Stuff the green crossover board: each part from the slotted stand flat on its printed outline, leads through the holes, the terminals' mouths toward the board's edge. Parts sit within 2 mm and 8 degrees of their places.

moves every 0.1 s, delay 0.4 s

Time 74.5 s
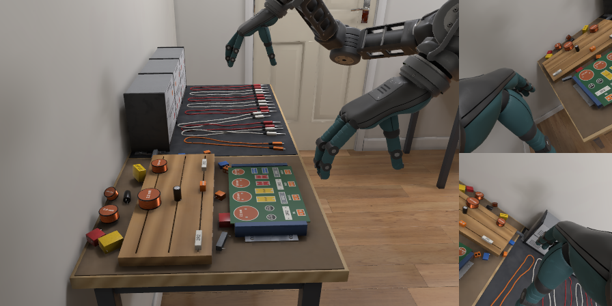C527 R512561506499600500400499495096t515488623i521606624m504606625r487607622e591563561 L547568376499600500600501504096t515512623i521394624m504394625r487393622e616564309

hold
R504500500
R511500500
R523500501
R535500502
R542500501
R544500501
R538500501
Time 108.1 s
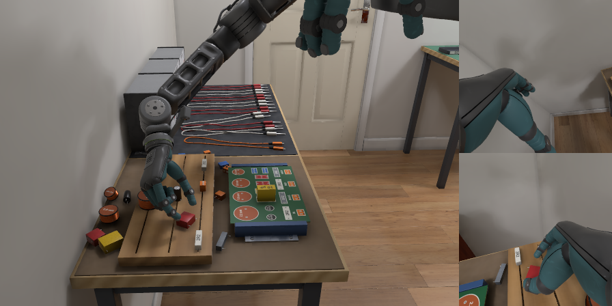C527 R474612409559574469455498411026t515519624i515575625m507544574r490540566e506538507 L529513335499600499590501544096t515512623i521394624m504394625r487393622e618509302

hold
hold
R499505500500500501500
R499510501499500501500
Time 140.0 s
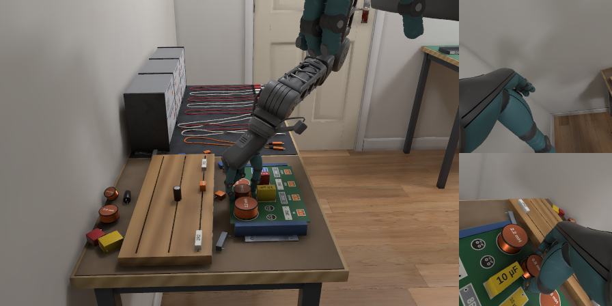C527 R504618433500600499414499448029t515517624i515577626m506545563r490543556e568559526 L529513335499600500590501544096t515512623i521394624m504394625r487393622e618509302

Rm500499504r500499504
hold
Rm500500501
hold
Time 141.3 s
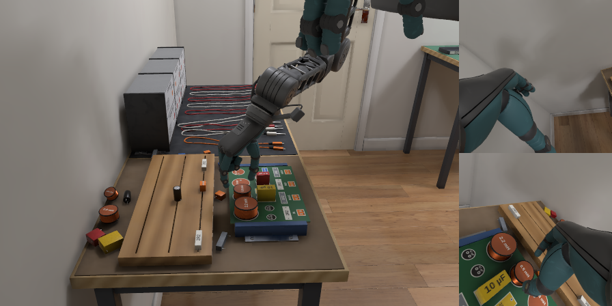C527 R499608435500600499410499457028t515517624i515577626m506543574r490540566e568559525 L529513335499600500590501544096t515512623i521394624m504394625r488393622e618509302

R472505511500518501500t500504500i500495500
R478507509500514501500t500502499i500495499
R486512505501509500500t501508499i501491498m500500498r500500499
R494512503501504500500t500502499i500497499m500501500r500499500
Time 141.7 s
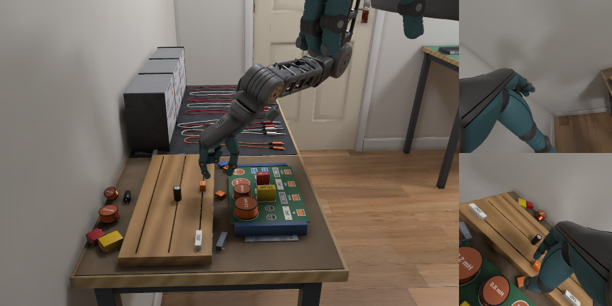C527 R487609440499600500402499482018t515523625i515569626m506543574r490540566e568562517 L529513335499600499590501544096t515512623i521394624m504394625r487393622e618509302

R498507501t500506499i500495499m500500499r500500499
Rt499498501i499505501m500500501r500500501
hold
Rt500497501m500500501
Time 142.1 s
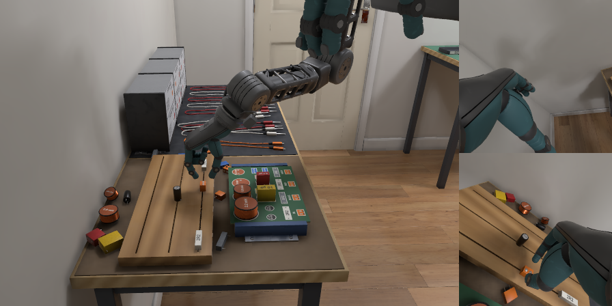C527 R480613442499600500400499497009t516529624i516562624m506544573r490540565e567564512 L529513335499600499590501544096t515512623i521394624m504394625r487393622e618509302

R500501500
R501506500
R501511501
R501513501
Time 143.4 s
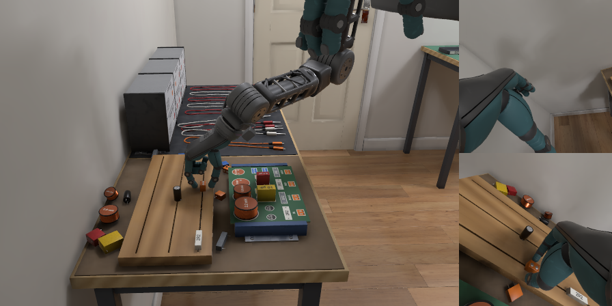C527 R480618443498600500400498497012t515528624i515565625m506544574r490540566e567564512 L529513335499600500590501544096t515512623i521394624m504394625r487393622e618509302

Rt501508497i501491497m500500498r500500498
Rt501513495i502487495m500500497r500500497
Rt501513496m500500497
R500497500i502488496m500500497r500500497
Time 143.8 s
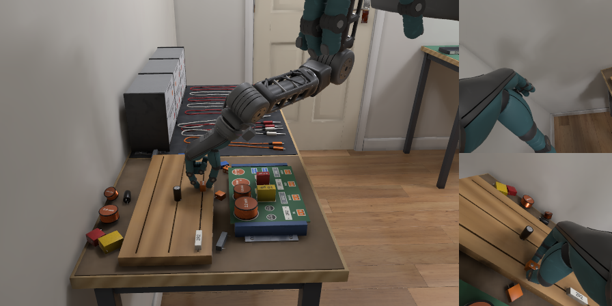C527 R480618443498600500400498497003t515534625i516560626m506544574r490540566e567564512 L529513335499600500590501544096t515512623i521394624m504394625r487393622e618509302

R500492500m500500497r500500497
R500489500m500500497
R500489500m500500497r500500497
R500493500
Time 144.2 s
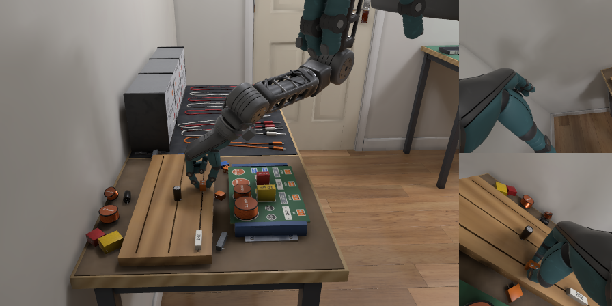C527 R480618443498600500400498497002t515535624i516559625m506544571r490540563e567564512 L529513335499600500590501544096t515512623i521394624m504394625r487393622e618509302

R500496500m500500497r500501497
hold
Rm500500497r500501498
hold
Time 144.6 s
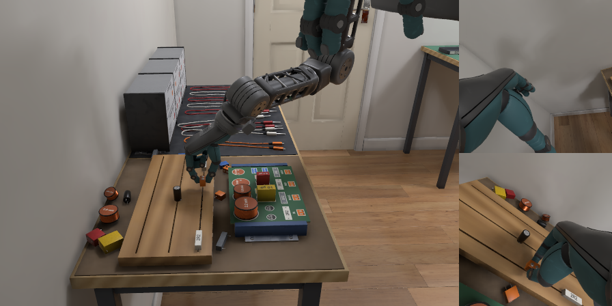C527 R480614443498600500400498497002t515535624i516559625m507544567r490540559e567564512 L529513335499600500590501544096t515512623i521394624m504394625r487393622e618509302

R500498500
R501489500500498500500m500501498r500501499e496499505
R502480499500496500500e494498509
R506481499500490500500
R510489498500485499500
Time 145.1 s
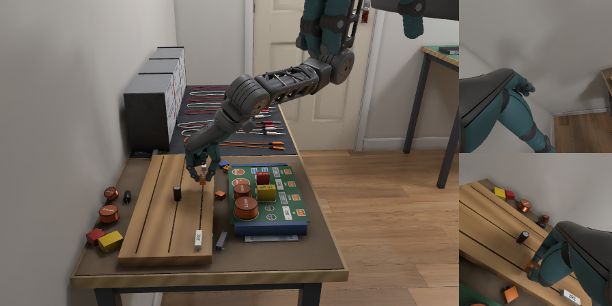C527 R480614443498600500400498497002t515535624i516559625m507544564r490542557e567564512 L529513335499600500590501544096t515512623i521394624m504394625r487393622e618509302

R513496498500481499500
R512499498500480500500
R512500498500479500500
R512500498500479499500
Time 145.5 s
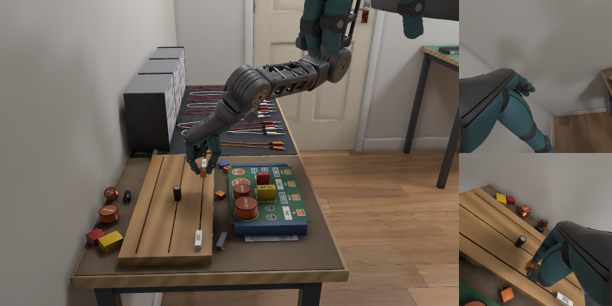C527 R482607443498600500401498487002t515535624i516559625m507545562r490543556e565562518 L529513335499600500590501544096t515512623i521394624m504394625r487393622e618509301

R513499498500479499500
R513500498499480499500
R513500498499480500500
R512500498500480500500
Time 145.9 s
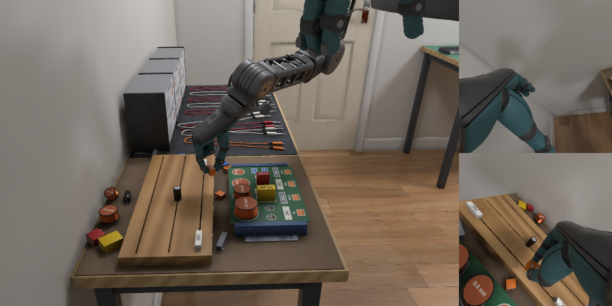C527 R487607442498600500408499460002t515535624i516559625m507545562r490543556e562558528 L529513335499600500590501544096t515512623i521394624m504394625r487393622e618509301

R512499498500479500500
R512499498500479499500
R512500498500480499500
R512500498500480499500
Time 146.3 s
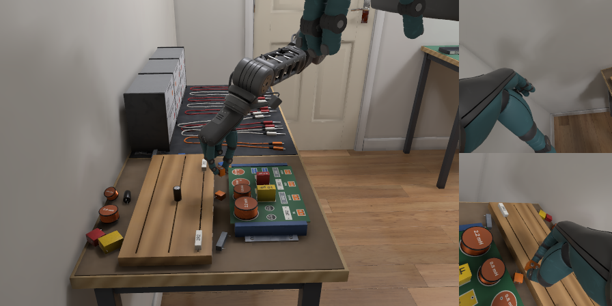C527 R492607441498600500423499436002t515535624i516559625m507545562r490543556e556552537 L529513335499600500590501544096t515512623i521394624m504394625r487393622e618509301

R512500498499480499500
R512499499499479499500
R512500498500479500500
R512500498500480500500
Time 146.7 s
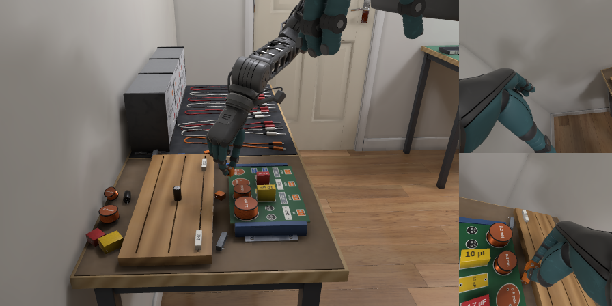C527 R497606440499600500445499417002t515535624i516559625m507545562r490543556e547545542 L529513335499600500590501544096t515512623i521394624m504394625r487393622e618509301

R512500497500480499500
R512499498500480499500
R512499498500479499500
R513500497500479499500
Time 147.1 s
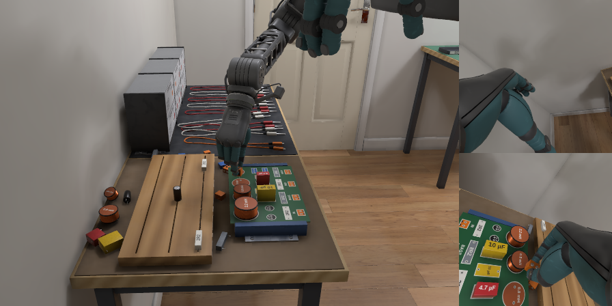C527 R502606439499600499471499404002t515535624i516559625m507545562r490543556e538539545 L529513335499600500590501544096t515512623i521394624m504394625r487393622e618509302

R512500498500479500500
R512499497500480500500
R512499498500480499500
R512500497500480499500
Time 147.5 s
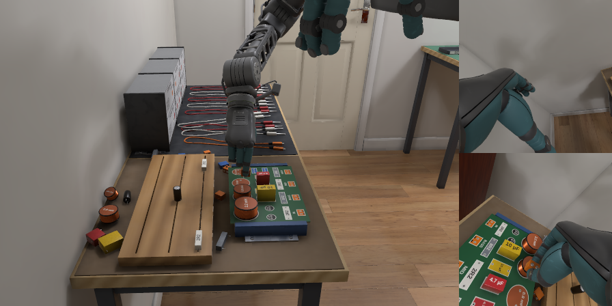C527 R507606438500600499500499400002t515535624i516559625m507545562r490543556e531536545 L529513335499600499590501544096t515512623i521394624m504394625r487393622e618509301

R512500497500479499500
R512499497500479500500
R512499498500479500500
R513499498500480499500
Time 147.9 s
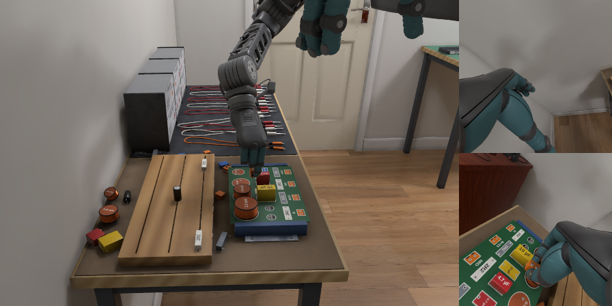C527 R512606437500600500528499404002t515535624i516559625m507545562r490543556e527535542 L529513335499600499590501544096t515512623i521394624m504394625r487393622e618509302

R513500497501480499500
R512500497501480500500
R512500497500479500500
R513499498500479499500
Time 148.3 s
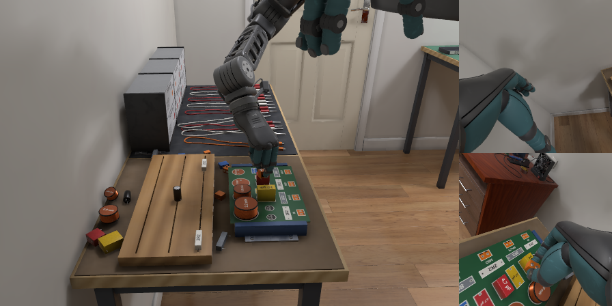C527 R517606436500600499554499416002t515535624i516559625m507545562r490543556e524537538 L529513335499600499590501544096t515512623i521394624m504394625r487393622e618509302

R512499497500479499500
R512499497501480499500
R512500497501480500500
R512500497500480500500
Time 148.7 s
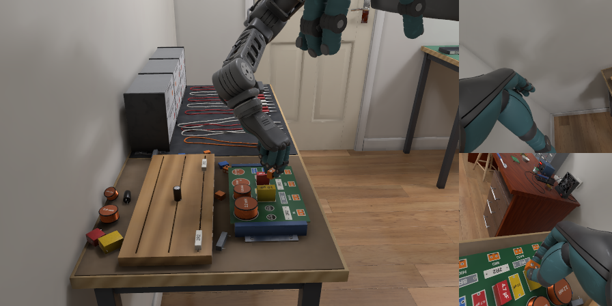C527 R522606435501600500576499435002t515535624i516559625m507545562r490543556e522540532 L529513335499600499590501544096t515512623i521394624m504394625r487393622e618509302

R512500498500479500500
R513499497500479499500
R513499497501480499500
R512501497501480499500
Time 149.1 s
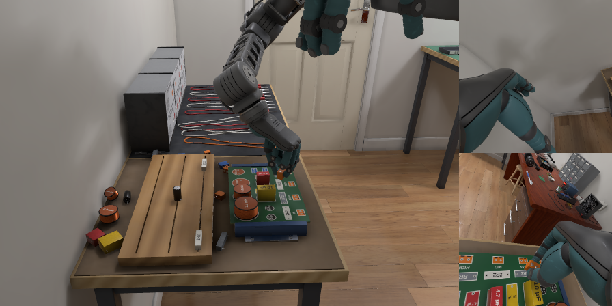C527 R527605434501600501591500459002t515535624i516559625m507545562r490543556e519542525 L529513335499600499590501544096t515512623i521394624m504394625r487393622e618509302

R510509498500483500500
R508517499500487500500
R505521500500493500500
R502519500500497500500
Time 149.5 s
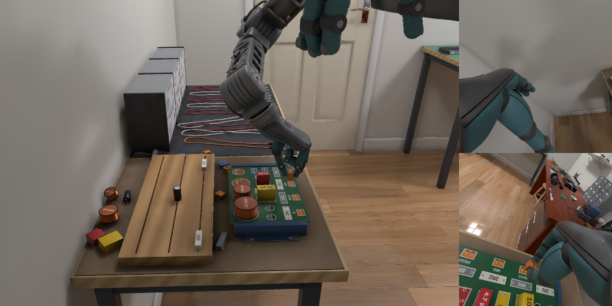C527 R532605433501600502599499487002t515535624i516559625m507545562r490543556e517544517 L529513335499600499590501544096t515512623i521394624m504394625r488393622e618509302

R500513500
R500506500
hold
hold
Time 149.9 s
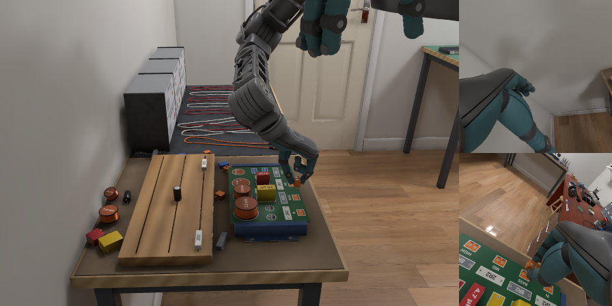C527 R535612432501600502600499503002t515535624i516559625m507545562r490543556e517547513 L529513335499600499590501544096t515512623i521394624m504394625r487393622e618509302

R500500500
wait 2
R500500498499499500500
R500501496498499500500
hold
R499502499
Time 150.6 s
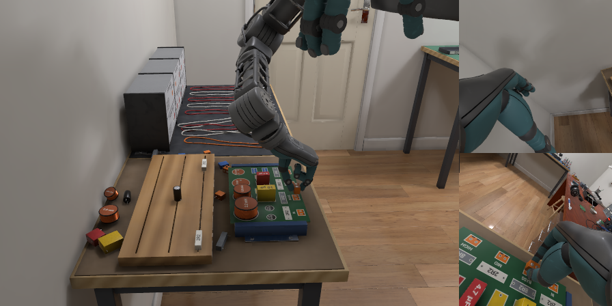C527 R535614432501600502600499503002t515535624i516559625m507545562r490543556e518547513 L529513335499600500590501544096t515512623i521394624m504394625r487393622e618509301

R499502500
R500502500
R500502500
R500502500
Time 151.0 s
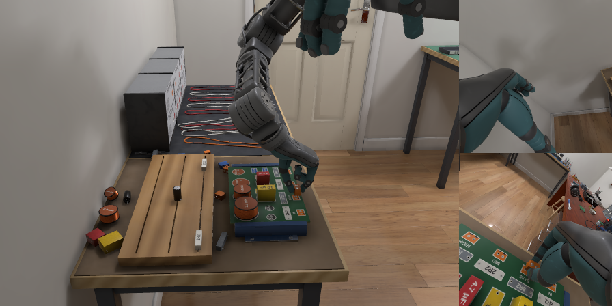C527 R535615431501600500600499504002t515535624i516559625m507545562r490543556e518547512 L529513335499600500590501544096t515512623i521394624m504394625r487393622e618509301

R500502500
R500502500
hold
hold
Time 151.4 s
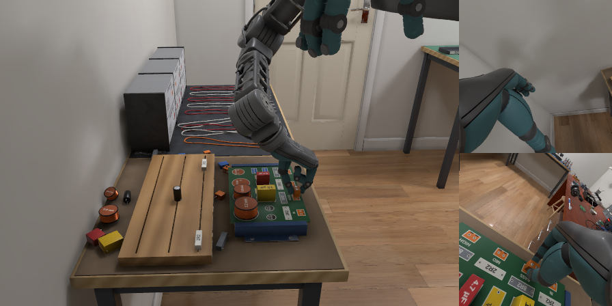C527 R535616431501600500600499504002t515535624i516559625m507545562r490543556e518548512 L529513335499600500590501544096t515512623i521394624m504394625r487393622e618509301

hold
R500502500
R500503500
R500504500
R500503500t500509497i501490497
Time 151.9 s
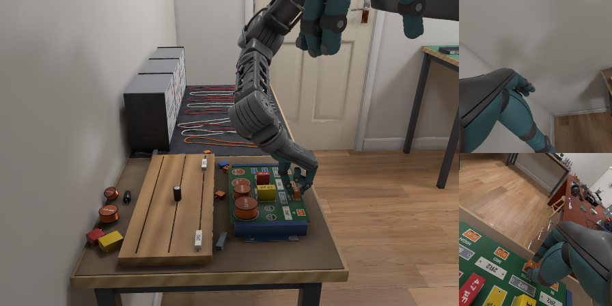C527 R535616431501600500600499504002t515535624i516559625m507545562r490543556e518548512 L529513335499600500590501544096t515512623i521394624m504394625r487393622e618509301

Rt500503499i500497499
Rt500499500i500501500
Rt500497500i500503500
Rt500496500i499504500
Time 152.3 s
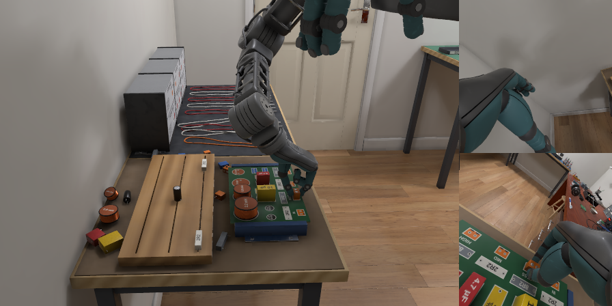C527 R535617431501600500600499504002t515535624i516559625m507545562r490543556e518548512 L529513335499600500590501544096t515512623i521394624m504394625r487393622e618509301

hold
Rt500497500i500503500m500500502r500499502
Ri500502500m500497504r500499505
Rt500498500m500500506r500498507
Ri500501500m500498505r500498506
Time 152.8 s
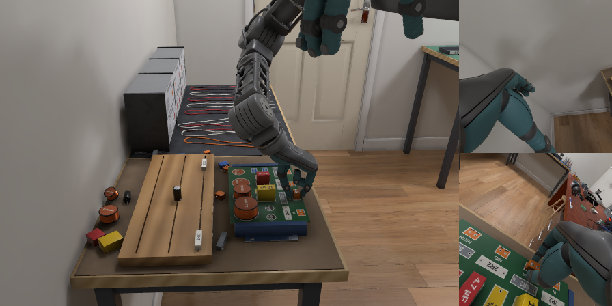C527 R535618431501600500600499504009t515531624i515563625m507545562r490543556e518548512 L529513335499600500590501544096t515512623i521394624m504394625r487393622e618509301

Rm499500506r500499505
Rm499500505
Rm500501504
Rm500500502
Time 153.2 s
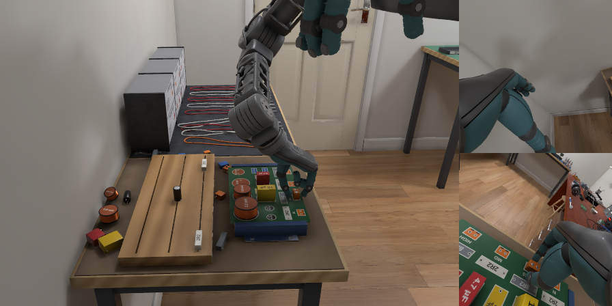C527 R535618431501600500600499504011t515529624i515565625m507544568r490540563e518548512 L529513335499600500590501544096t515512623i521394624m504394625r487393622e618509301

R500495500t500493500i499507500m500500502
R500487500
R495478501500501500500
R486471501499504501500i500502500
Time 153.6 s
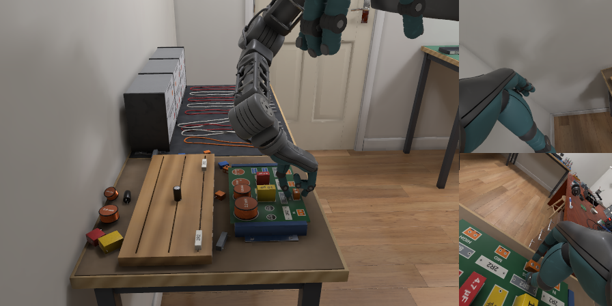C527 R535617431501600500600499504012t515528624i515566625m506543573r490540565e518548512 L529513335499600500590501544096t515512623i521394624m504394625r487393622e618509301

R472475502498508504500
R458486504497512506500t500499501
R449496506497515507500
R445500506496516508500
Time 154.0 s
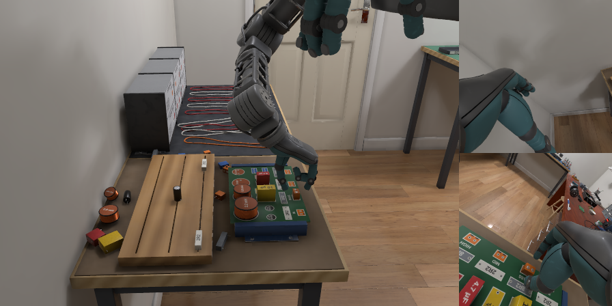C527 R533610431501600500600499502021t515522624i515573625m506543574r490540565e516546514 L529513335499600500590501544096t515512623i521394624m504394625r487393622e618509302

R444501505496516508500
R445500505496515508500
R445500505496515508500
R445500505496515508500
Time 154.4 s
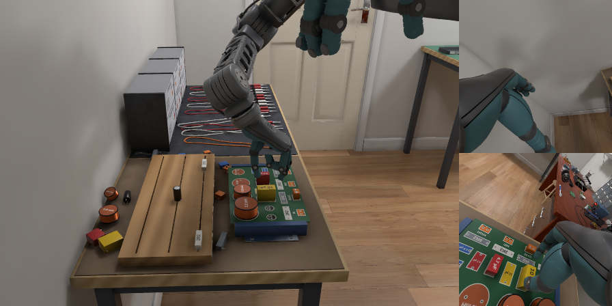C527 R514606433491600496598508483023t515521625i515573625m506543574r490540565e514541520 L529513335499600500590501544096t515512623i521394624m504394625r487393622e618509301

R445500505496516508500
R445500504497516509500
R445501505497516509500
R446501505496515508500
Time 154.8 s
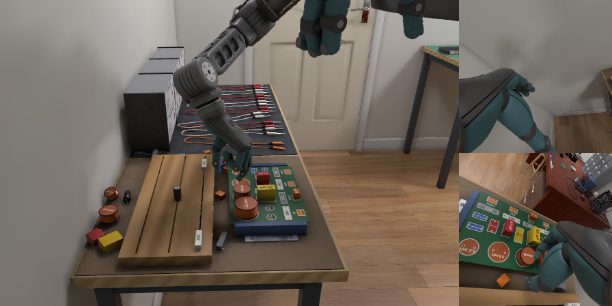C527 R491606435480598494591517462023t515521625i515573625m506543574r490540565e512537523 L529513335499600500590501544096t515512623i521394624m504394625r487393622e618509301

R445500505496515508500
R445500504496516508500
R445500504496516509500
R445500505496516509500
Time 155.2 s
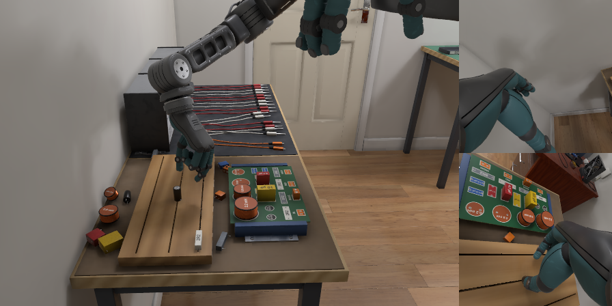C527 R468606436468594495578523442023t515521625i515573625m506543574r490540565e511536523 L529513335499600499590501544096t515512623i521394624m504394625r487393622e618509301

R445500505497515509500
R446501504497515508500
R454508503497513507500
R469520502498509505500
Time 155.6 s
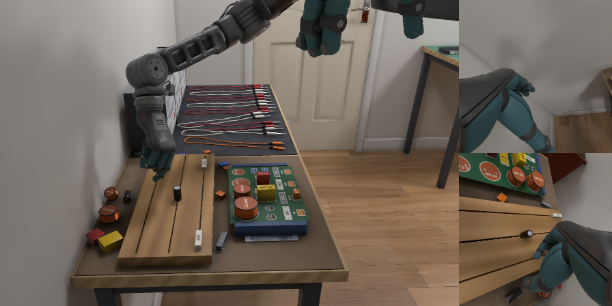C527 R445606438457590498560527425023t515521625i515573625m506543574r490540565e509536518 L529513335499600499590501544096t515512623i521394624m504394625r487393622e618509301

R484526501499505503500
R495524500
R498515500
hold
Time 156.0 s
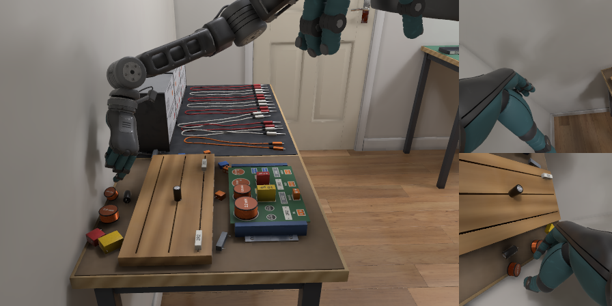C527 R427609439449586503543528414023t515521625i515573625m506543574r490540565e506537510 L529513335499600499590501544096t515512623i521394624m504394625r487393622e618509302

R499501500500500501500
Rt499499499
hold
R500501500
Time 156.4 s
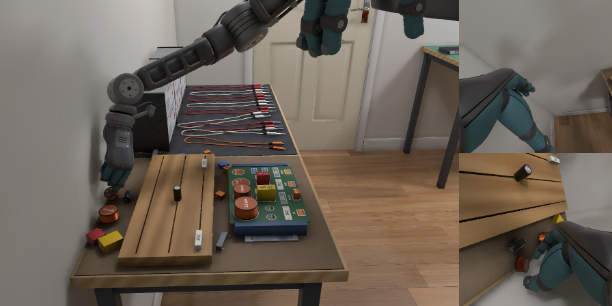C527 R425616439449586503541528413022t516521625i515573625m506543574r490540565e506539506 L529513335499600499590501544096t515512623i521394624m504394625r487393622e618509302

R501506501499500500500t498499500
R502513501498500501500
R501516501t498499501
R501515501
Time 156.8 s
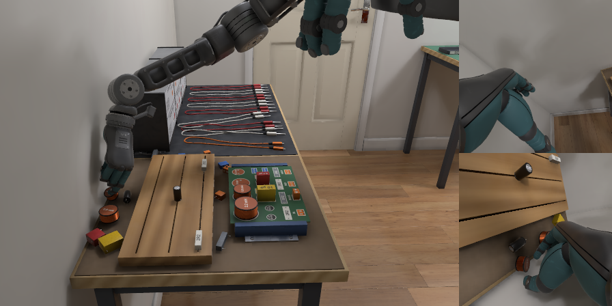C527 R425616439448585503541529413022t516522624i515573625m506543574r490540565e507539506 L529513335499600500590501544096t515512623i521394624m504394625r487393622e618509301

R500508500t500500501
R500504500
Rt501500500
Rt501507499i500495500
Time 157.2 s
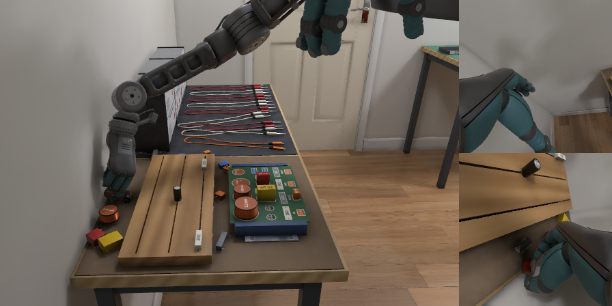C527 R426622440447585502541527413022t514521624i515573625m506543574r490540565e508541504 L529513335499600500590501544096t515512623i521394624m504394625r487393622e618509302

hold
Ri500495500
Rt500501500
Rt500504499i501494499m500500499
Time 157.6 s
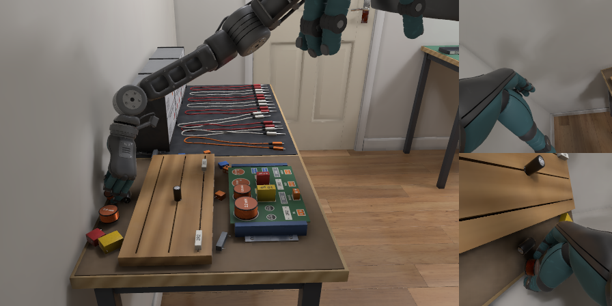C527 R426623440447585502541527413021t515522625i515572625m506543574r490540565e508541504 L529513335499600500590501544096t515512623i521394624m504394625r487393622e618509301

Rt500509498i501490498m500500497r500500497
R500499500t501513496i502487496
R500495500m500500497r500500497
R500490500t501514496i502486496m500500497r500500497e497495507
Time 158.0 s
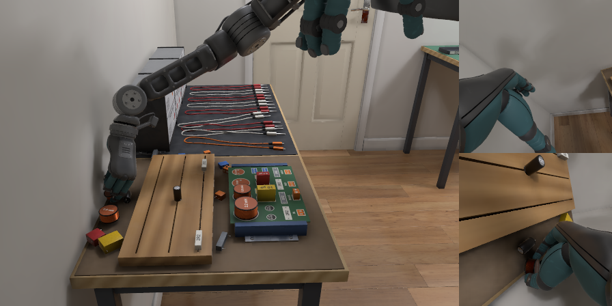C527 R426623440447585502541527413015t515526624i515568626m506543574r490540565e508541504 L529513335499600500590501544096t515512623i521394624m504394625r487393622e618509301

R500488500t501514497m500500497
R499490500m500500497r500500497
R500495500m500500497r500501497
hold
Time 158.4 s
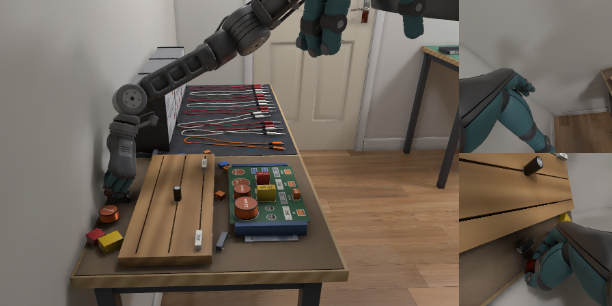C527 R426621440447585502541527413013t515527624i516567625m506543570r490540562e507540505 L529513335499600500590501544096t515512623i521394624m504394625r487393622e618509302

Rm500500497r500501498
hold
R500500500
R501495500m500501498r500501499
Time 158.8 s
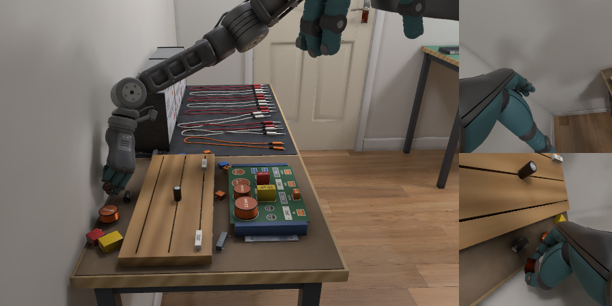C527 R426618440447585502541527413013t515528624i516567625m506543566r490541558e507539507 L529513335499600500590501544096t515512623i521394624m504394625r487393622e618509302

R502486500
R509480502499504501500
R521481506498510503500
R535487509497514504500
